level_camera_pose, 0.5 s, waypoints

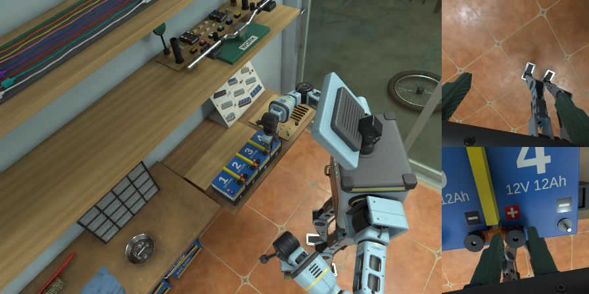R 88 1345 1002, 0 100 -1, 58 1 81, 30. L 80 1244 341, 0 100 0, -5 0 100, 104. Base. Camera 1474, -11 79 60, 99 14 0
R522836501500600499558501581030 L520811335500600500495500600104 B500500500

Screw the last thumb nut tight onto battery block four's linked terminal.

R522836501500600499541501591000
